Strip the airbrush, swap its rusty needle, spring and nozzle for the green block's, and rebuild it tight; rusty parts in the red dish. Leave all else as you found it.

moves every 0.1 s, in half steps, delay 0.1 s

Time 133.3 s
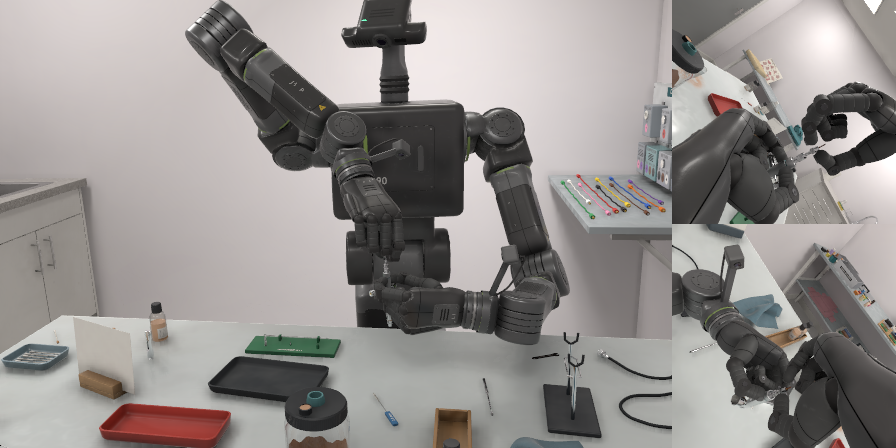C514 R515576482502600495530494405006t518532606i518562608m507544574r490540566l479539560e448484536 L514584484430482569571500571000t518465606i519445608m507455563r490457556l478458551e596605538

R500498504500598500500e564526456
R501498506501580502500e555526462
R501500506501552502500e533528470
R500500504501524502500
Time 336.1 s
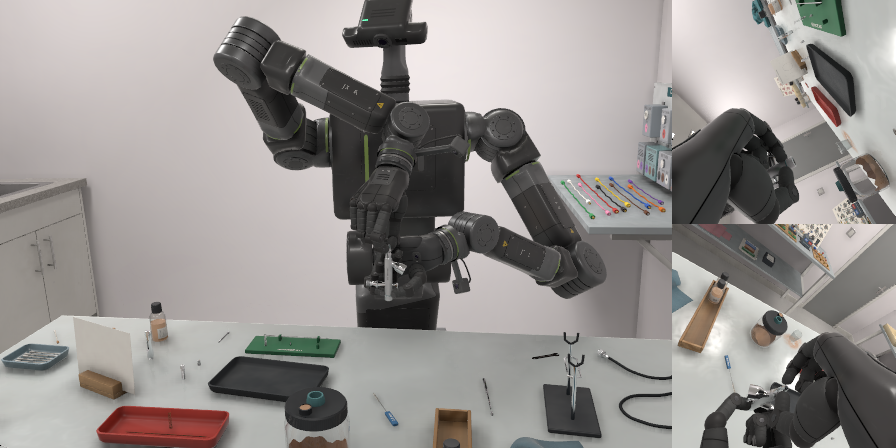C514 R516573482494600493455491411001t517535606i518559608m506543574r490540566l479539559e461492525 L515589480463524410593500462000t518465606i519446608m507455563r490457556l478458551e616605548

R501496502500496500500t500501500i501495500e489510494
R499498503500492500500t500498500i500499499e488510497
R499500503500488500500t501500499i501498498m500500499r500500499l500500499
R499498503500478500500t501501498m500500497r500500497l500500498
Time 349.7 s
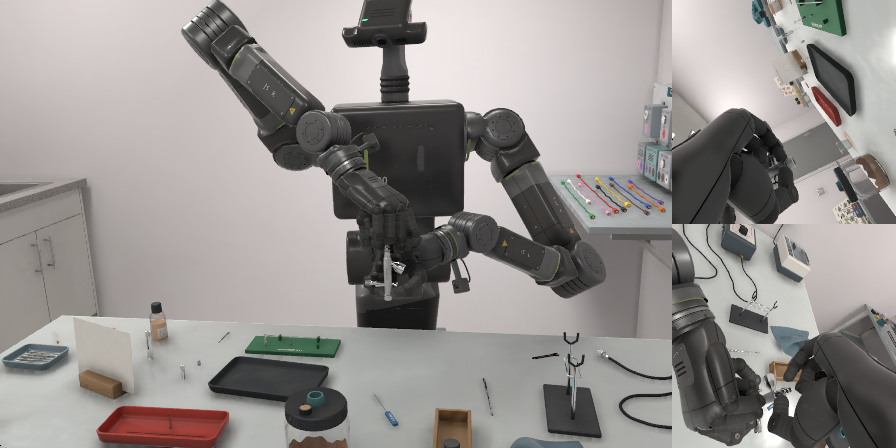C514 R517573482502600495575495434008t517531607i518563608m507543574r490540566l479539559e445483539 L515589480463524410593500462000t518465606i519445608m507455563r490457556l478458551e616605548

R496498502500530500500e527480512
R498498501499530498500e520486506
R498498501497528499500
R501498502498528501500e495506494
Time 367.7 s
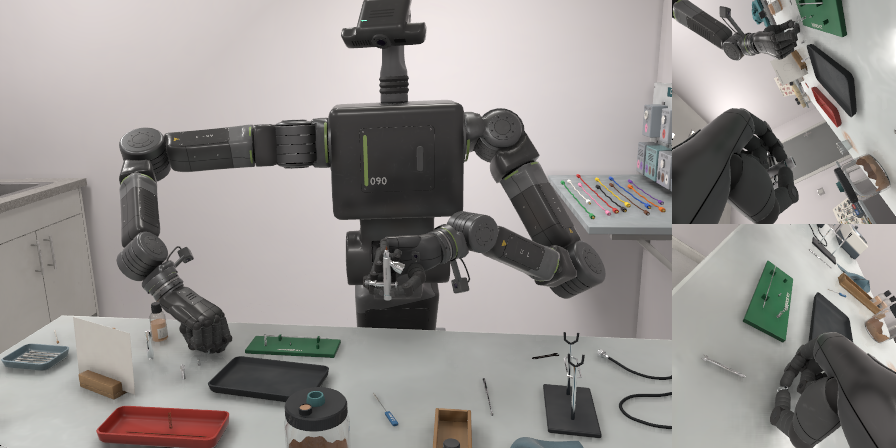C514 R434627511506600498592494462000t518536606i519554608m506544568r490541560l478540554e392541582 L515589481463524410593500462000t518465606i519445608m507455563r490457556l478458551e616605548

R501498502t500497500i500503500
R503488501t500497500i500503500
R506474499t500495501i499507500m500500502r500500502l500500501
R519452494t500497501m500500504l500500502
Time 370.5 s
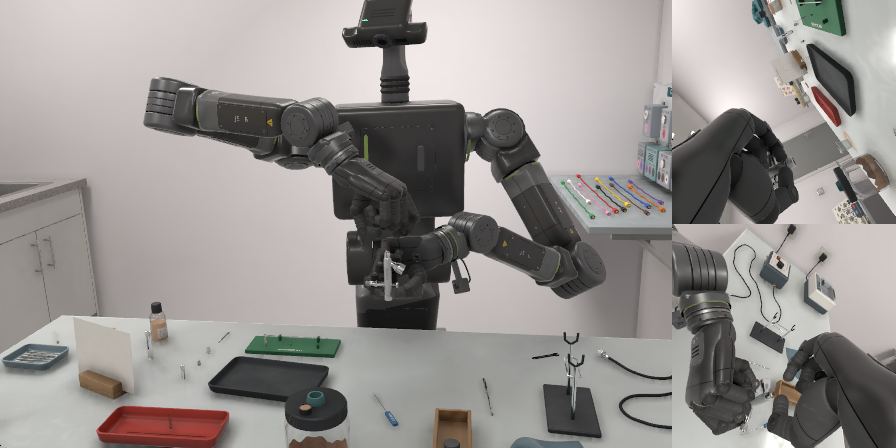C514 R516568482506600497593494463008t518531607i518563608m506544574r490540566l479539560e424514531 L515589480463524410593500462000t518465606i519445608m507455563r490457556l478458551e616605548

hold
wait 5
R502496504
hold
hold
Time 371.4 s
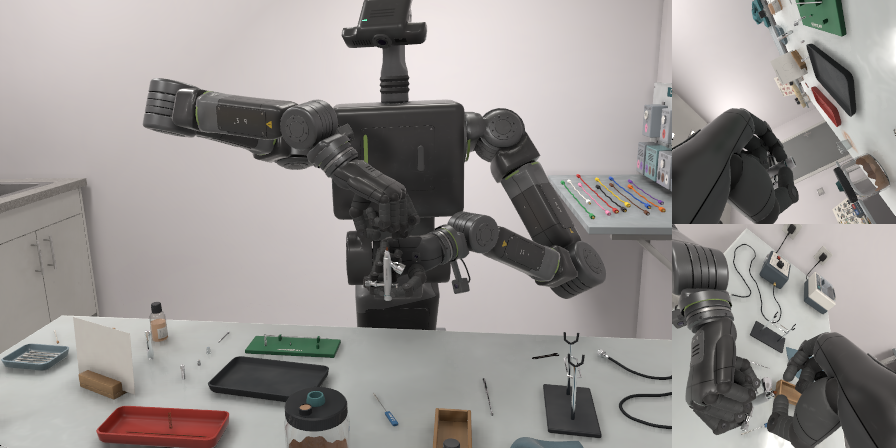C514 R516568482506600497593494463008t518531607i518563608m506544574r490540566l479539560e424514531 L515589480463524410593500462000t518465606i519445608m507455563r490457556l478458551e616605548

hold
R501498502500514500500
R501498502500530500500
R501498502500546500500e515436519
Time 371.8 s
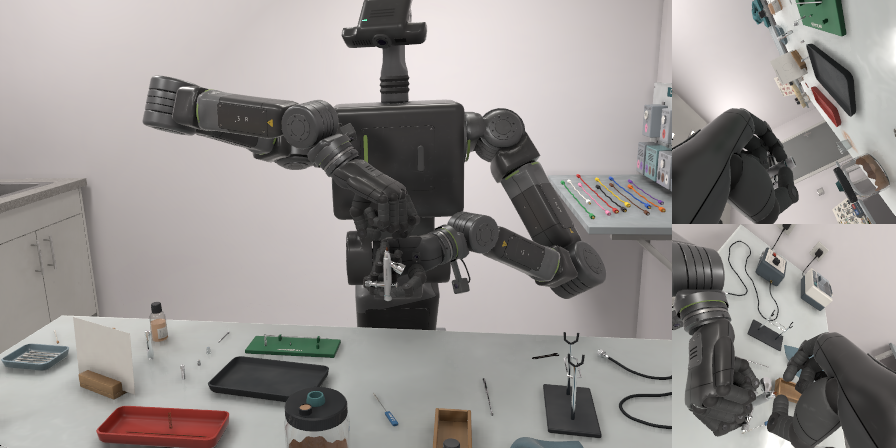C514 R516568482506600497590494457008t518531607i518563608m506544574r490540566l479539560e424513531 L515589480463524410593500462000t518465606i519445608m507455563r490457556l478458551e616605548

R501498502500558500500
R502498504500566500500
R502500504500570500500e530468498
R503500501500574500500e523506479
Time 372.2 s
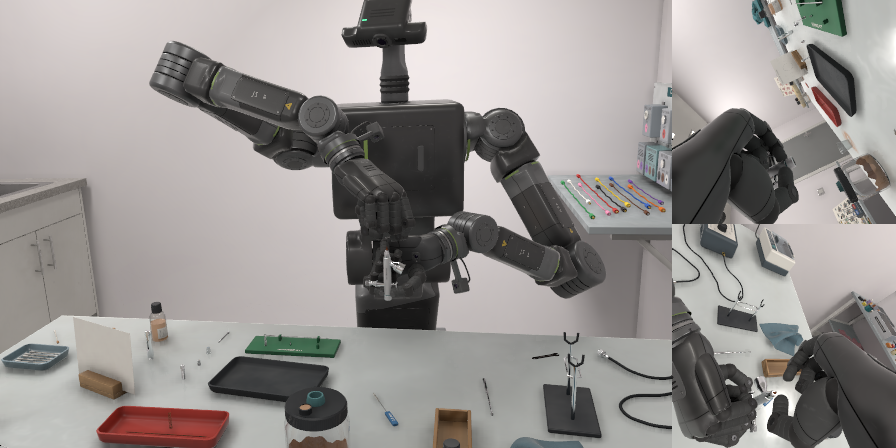C514 R516568482504600495565494424008t518531607i518563608m506544574r490540566l479539560e429500535 L515589481463524410593500462000t518465606i519445608m507455563r490457556l478458551e616605548

R502500499500582500500
R500500500500594500500
R501498502498600501500
R502502504498598501500
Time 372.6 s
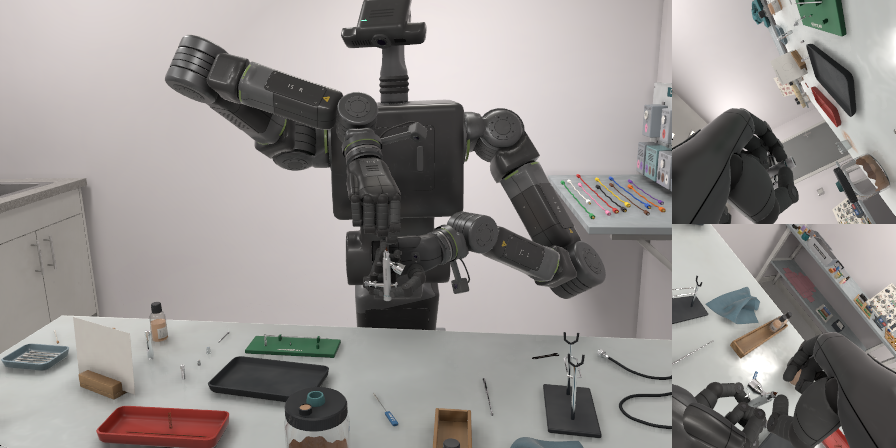C514 R515569481500600494510494401008t518531607i518563608m506544574r490540566l479539560e438498530 L514589480463524410593500462000t518465606i519445608m507455563r490457556l478458551e616605548

R502502504498584501500
R502502504500562500500
R499500503500538500500e542492492
hold
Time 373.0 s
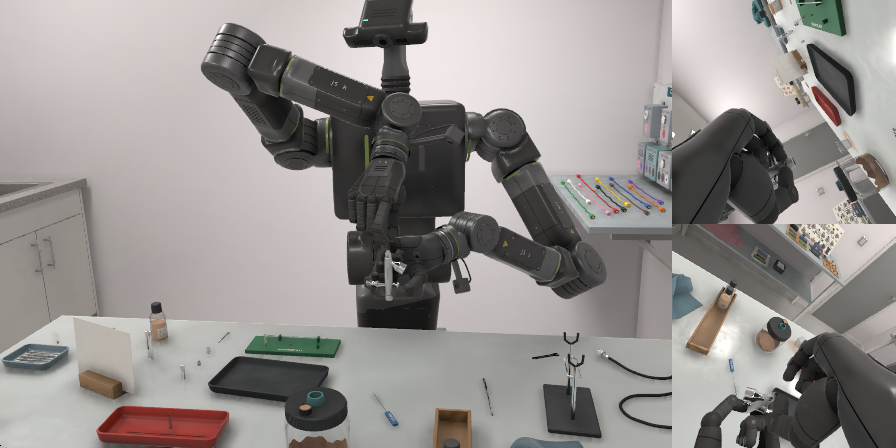C514 R516569482497600494458493409008t518531607i518563608m506544574r490540566l479539560e454495525 L515589480463524410593500462000t518465606i519445608m507455563r490457556l478458551e616605548

R497498503500504500500
hold
hold
Rt500502500i500498500
Rt500505500i500495500
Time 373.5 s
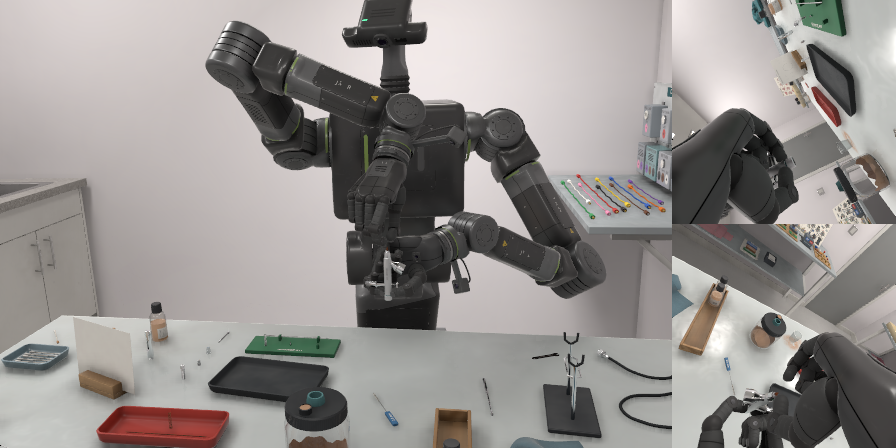C514 R515569482497600494455493411008t518531607i518563608m506544574r490540566l479539560e457494525 L515589480463524410593500462000t518465606i519445608m507455563r490457556l478458551e616605548

R501500502i500495500
Ri500495500
hold
Rt500501500
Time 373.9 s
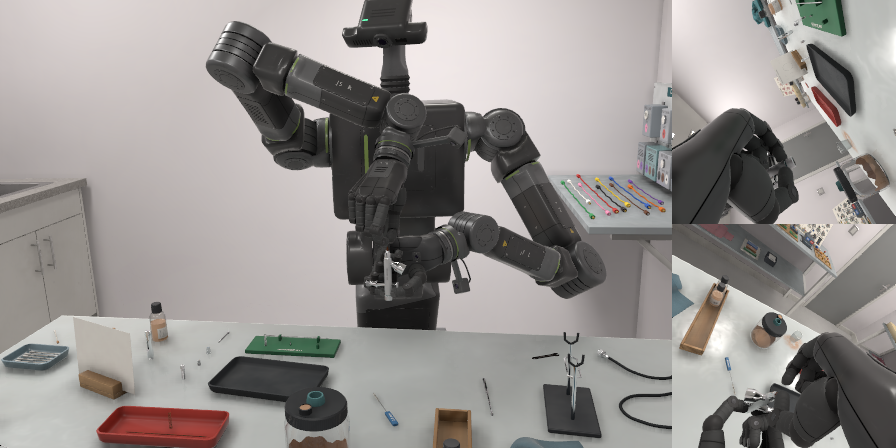C514 R516570482497600494455493411000t518535607i518558608m506544574r490540566l479539560e457494525 L515589480463524410593500462000t518465606i519445608m507455563r490457556l478458551e616605548

Rt500502500
Rt500499499i500497499l500500499
Ri500499500l500499500
R499500503t500500499i500499499l500499500
Rt500502500i500501500l500500501
R499502503l500501500
R499504503
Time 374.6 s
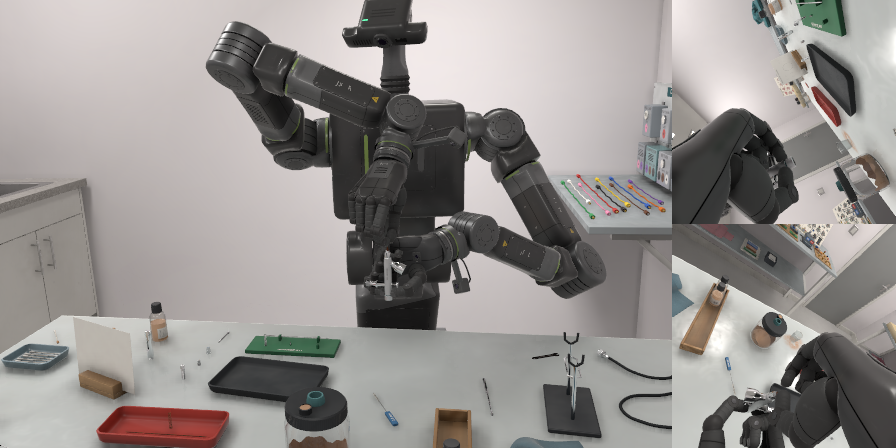C514 R516570482497600494455493411000t518536606i519556607m506544574r490540566l479538560e457494524 L515589480463524410593500462000t518465606i519445608m507455563r490457556l478458551e616605548

R499504503
R499504503
R501502502
R501504502
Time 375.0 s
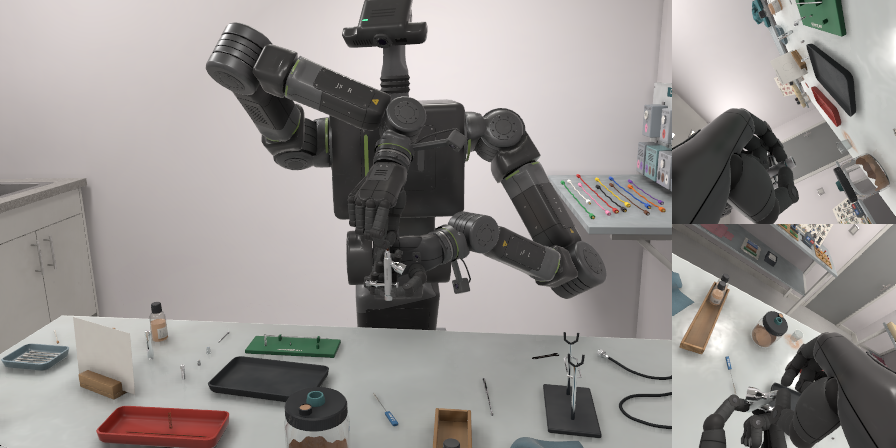C514 R516571482497600494455493411000t518538606i519556608m506544574r490540566l479539560e457495524 L515589480463524410593500462000t518465606i519445608m507455563r490457556l478458551e616605548

R499504503
R499504503
R499502503
hold
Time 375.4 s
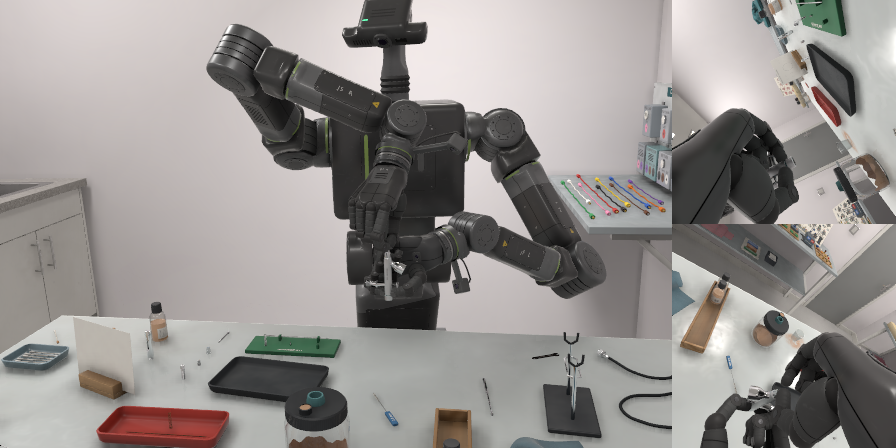C514 R516572482497600494455493411000t518538606i519556608m506544574r490540566l479539560e457495524 L515589480463524410593500462000t518465606i519445608m507455563r490457556l478458551e616605548

hold
hold
hold
R499500503
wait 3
Rt500499501
hold
R499500503
hold
hold
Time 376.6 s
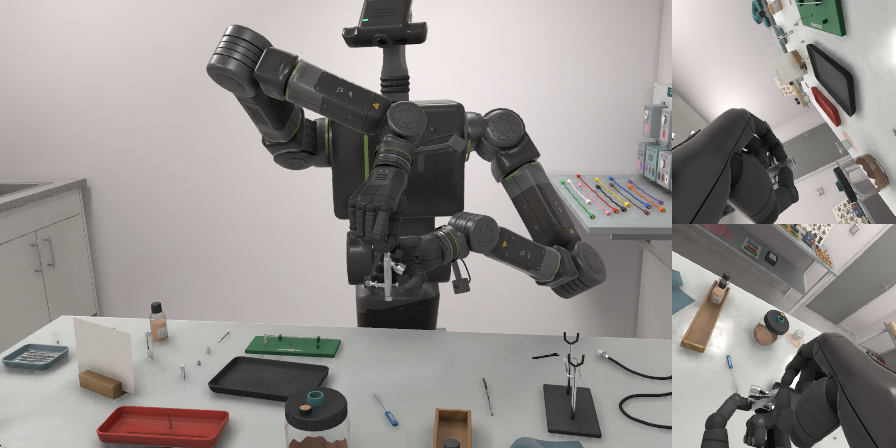C514 R516573482497600494455493411000t518538606i519556608m506544574r490540566l479539560e457495523 L515589480463524410593500462000t518465606i519445608m507455563r490457556l478458551e616605548

R498498501t500504500i501495500
hold
hold
R499498503t500500499i500499499
Rt500502498i500497498m500500499r500500499l500500499
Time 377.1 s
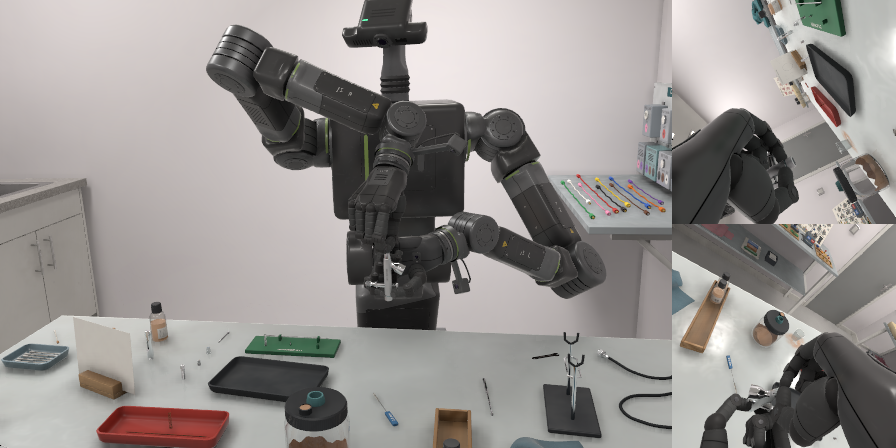C514 R515573482497600494455493411000t518540606i519553608m506544574r490540566l479539560e457495523 L515589480463524410593500462000t518465606i519445608m507455563r490457556l478458551e616605548

R499498503500496500500t500504497i500495497m500500497r500500497l501500497
R499498503500492500500t501505497
R499498503500490500500t501506497i501495497m500500497r500500497
R499498503500480500500m500500497r500500497l501500498
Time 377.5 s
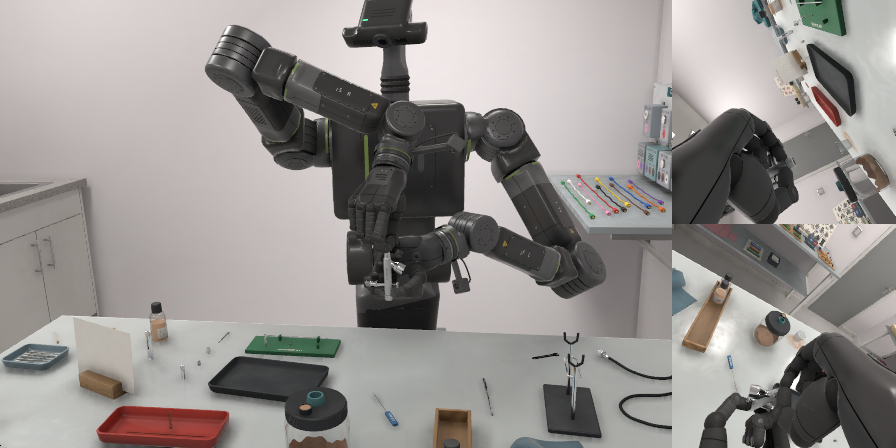C514 R516573482497600494457493410000t518539606i519553608m506544572r490540563l479539557e456495524 L515589480463524410593500462000t518465606i519445608m507455563r490457556l478458551e616605548

R500498500500468500500m500500497l500500498
R498498501500456500500m500500497r500500497l500500498e457504512
R498498501500450500500m500500497r500500497l500500498
R499498503500448500500
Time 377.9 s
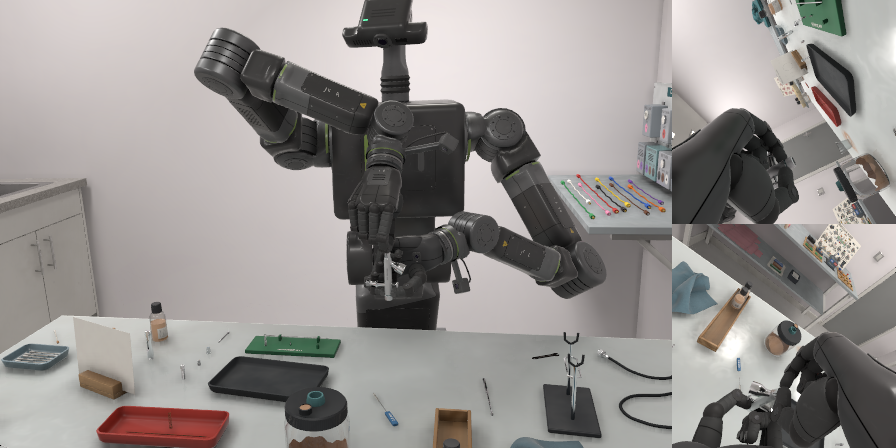C514 R516573482498600494477493403000t518540606i519553608m506544568r490540561l479539555e450496525 L515589480463524410593500462000t518465606i519445608m507455563r490457556l478458551e616605548

R501498502500450500500m500500497r500501498l500501498
R501498502500450500500e450516516
R501498502500450500500
R501498502500448500500m500501498r499501498l500501499
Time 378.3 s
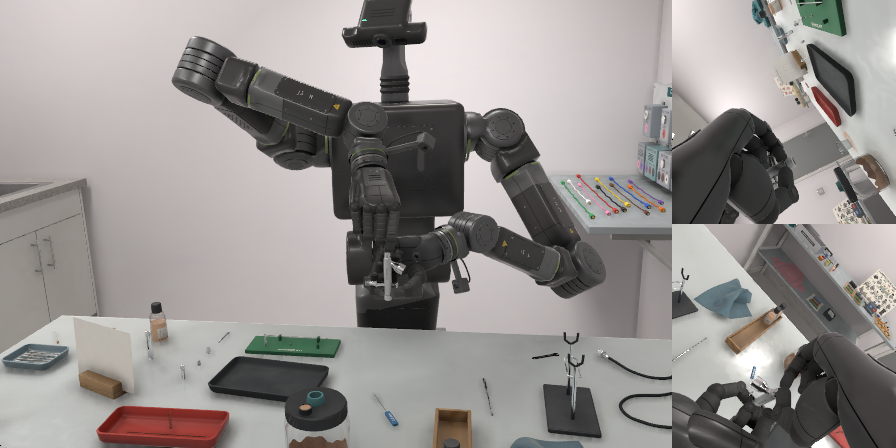C514 R516573482500600494513494401000t518540606i519553608m507544565r490541558l479540553e440499528 L515589480463524410593500462000t518465606i519445608m507455563r490457556l478458551e616605548

R501498502500450500500e458518514
R500498500499456498500
R501498502499466498500r500502499l500501499
R501498502500480500500
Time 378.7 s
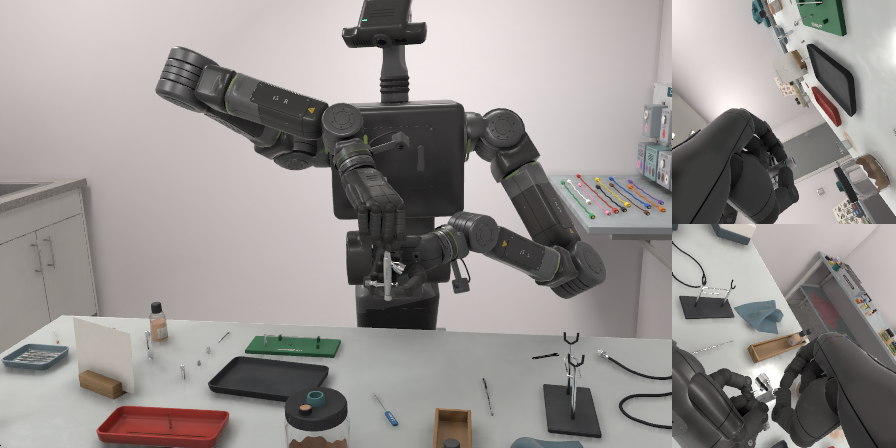C514 R516572481502600494546494412000t518540606i519553608m506545563r490542556l478541552e432503531 L515589480463524410593500462000t518465606i519445608m507455563r490457556l478458551e616605548

hold
hold
hold
R501498502
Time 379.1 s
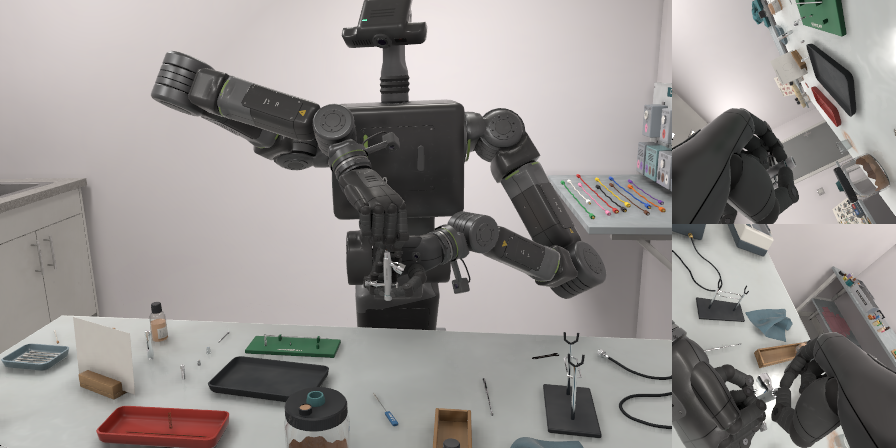C514 R516572481503600494554494416000t518540606i519553608m506545563r490543556l478542551e430504531 L515589480463524410593500462000t518465606i519445608m507455563r490457556l478458551e616605548

R501498502500498500500
R501498502500488500500t500504498i501496498
R501498502500476500500e489504505
R501498502501458502500t500503498i501497498m500500501r500500501
R501498502501444502500l501499501
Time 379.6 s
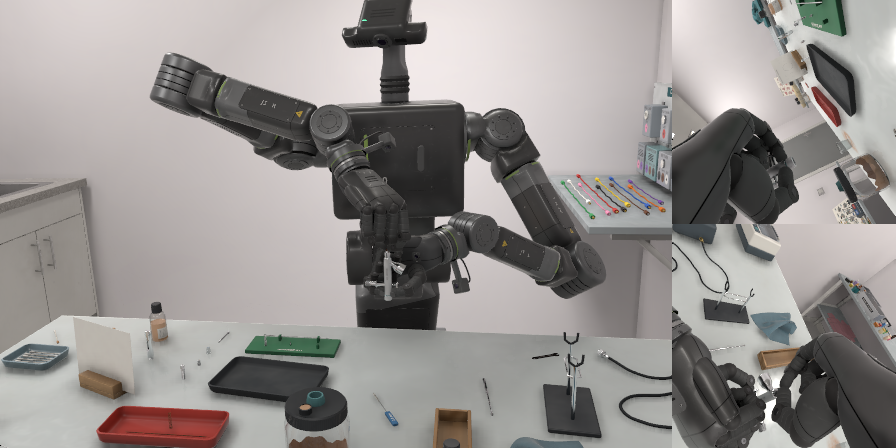C514 R516573481503600495561494421000t518540606i519553608m506545563r490543556l478542551e429505532 L515589480463524410593500462000t518465606i519445608m507455563r490457556l478458551e616605548

R501498502500434500500t500503499m500500502r500499502e474564490
R501498502500430500500m500499502l501499502
R500500500500426500500i500498499
R503498501500422500500m500499502r500500501
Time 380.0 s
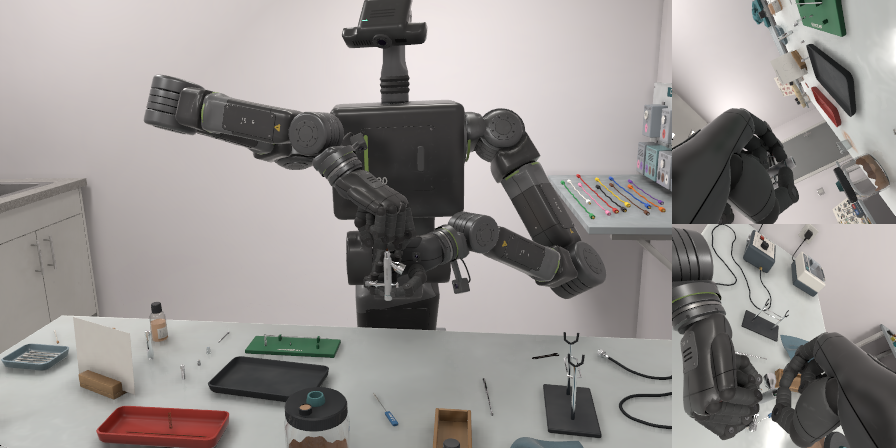C514 R516573482504600497589495454000t518540606i520553608m506545565r490542557l479541552e425515530 L515589480463524410593500462000t518465606i519445608m507455563r490457556l478458551e616605548

R504498505500422500500t500502499l500500501
R504498505500424500500r500500501
R502498505500424500500
R502498504500424500500e559520461
